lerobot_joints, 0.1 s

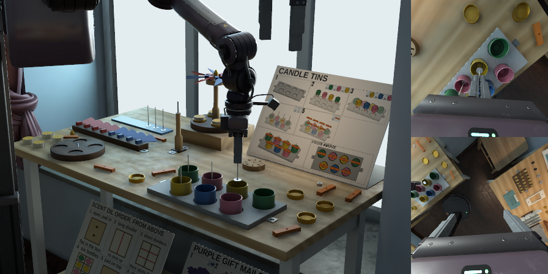R joints 0 138 -4 101 -74 46 106, 393 -473 494, 0 0 -100, 0 -100 0, 110. L joints 83 -6 -117 62 -63 5 -42, 489 -51 120, 0 0 -100, -39 -92 0, 2. Torso joints 897. Base. Camera -74 -1450 665, 31 90 -31, 95 -32 0
{"right_j1.pos": 0.2, "right_j2.pos": 137.5, "right_j3.pos": -4.1, "right_j4.pos": 101.4, "right_j5.pos": -74.1, "right_j6.pos": 45.6, "right_j7.pos": 106.3, "right_grip.pos": 100, "left_j1.pos": 82.7, "left_j2.pos": -5.5, "left_j3.pos": -117.1, "left_j4.pos": 62.2, "left_j5.pos": -63.1, "left_j6.pos": 5.3, "left_j7.pos": -42.1, "left_grip.pos": 2, "t1.pos": 897.1, "forward.pos": 0.0, "left.pos": 0.0, "turn_left.pos": 0.0}

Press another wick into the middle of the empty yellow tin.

{"right_j1.pos": 0.1, "right_j2.pos": 137.5, "right_j3.pos": -4.1, "right_j4.pos": 101.3, "right_j5.pos": -74.1, "right_j6.pos": 45.6, "right_j7.pos": 106.2, "right_grip.pos": 100, "left_j1.pos": 82.8, "left_j2.pos": -5.5, "left_j3.pos": -117.1, "left_j4.pos": 62.1, "left_j5.pos": -63.1, "left_j6.pos": 5.3, "left_j7.pos": -42.1, "left_grip.pos": 0, "t1.pos": 897.0, "forward.pos": 0.0, "left.pos": 0.2, "turn_left.pos": 0.0}
